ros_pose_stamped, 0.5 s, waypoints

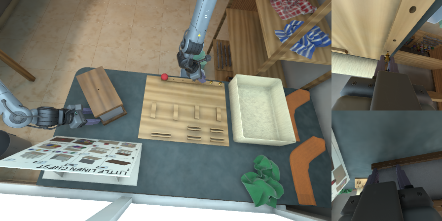R 272 -121 45, -8 60 -79, -99 -13 0, 50. L 275 496 52, 25 59 -77, -92 39 0, 14. Base. Camera 637 55 796, -32 21 -92, 39 92 7
right_pose: {position: {x: 0.2724, y: -0.1206, z: 0.0451}, orientation: {x: -0.712, y: 0.624, z: 0.242, w: 0.211}}
right_gripper: {position: 0.0500}
left_pose: {position: {x: 0.2748, y: 0.4957, z: 0.0516}, orientation: {x: -0.522, y: 0.782, z: 0.188, w: 0.286}}
left_gripper: {position: 0.0144}
base: {forward: 0.0000, left: 0.0000, turn_left: 0.000}

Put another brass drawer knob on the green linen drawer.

right_pose: {position: {x: 0.2726, y: -0.1132, z: 0.0459}, orientation: {x: -0.714, y: 0.620, z: 0.247, w: 0.212}}
left_pose: {position: {x: 0.2646, y: 0.4031, z: 0.0771}, orientation: {x: -0.587, y: 0.787, z: 0.111, w: 0.155}}
left_gripper: {position: 0.0004}
base: {forward: -0.0001, left: 0.0001, turn_left: 0.000}
